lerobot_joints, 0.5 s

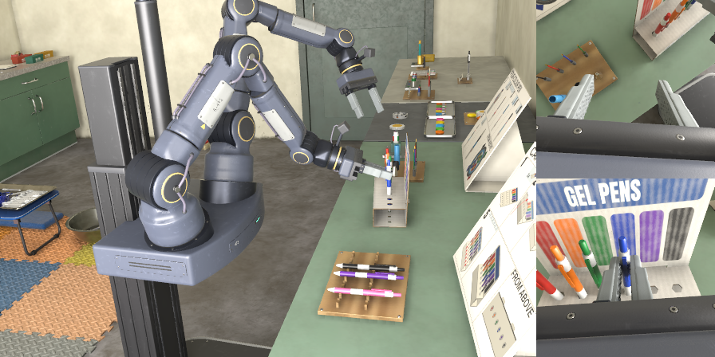R joints -66 65 -15 100 -116 49 150, 498 185 108, 93 16 -34, 17 -99 0, 10. L joints 72 3 36 99 15 58 -82, 411 415 215, 43 -31 -85, -57 -82 0, 70. Torso joints 444. Base. Camera 734 -1239 640, -35 87 -34, 94 34 -8
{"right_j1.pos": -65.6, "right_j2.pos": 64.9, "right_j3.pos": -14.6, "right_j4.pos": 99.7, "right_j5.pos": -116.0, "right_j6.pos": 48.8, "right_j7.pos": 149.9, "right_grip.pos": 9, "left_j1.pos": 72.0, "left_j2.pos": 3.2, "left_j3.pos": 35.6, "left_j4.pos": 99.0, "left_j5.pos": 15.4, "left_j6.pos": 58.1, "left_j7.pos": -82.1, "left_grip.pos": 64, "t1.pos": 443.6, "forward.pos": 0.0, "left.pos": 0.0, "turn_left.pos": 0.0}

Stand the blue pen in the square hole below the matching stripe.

{"right_j1.pos": -65.5, "right_j2.pos": 65.1, "right_j3.pos": -14.6, "right_j4.pos": 99.7, "right_j5.pos": -116.3, "right_j6.pos": 48.9, "right_j7.pos": 150.2, "right_grip.pos": 21, "left_j1.pos": 72.0, "left_j2.pos": 3.2, "left_j3.pos": 35.6, "left_j4.pos": 99.0, "left_j5.pos": 15.4, "left_j6.pos": 58.1, "left_j7.pos": -82.1, "left_grip.pos": 64, "t1.pos": 443.6, "forward.pos": 0.0, "left.pos": 0.0, "turn_left.pos": 0.0}
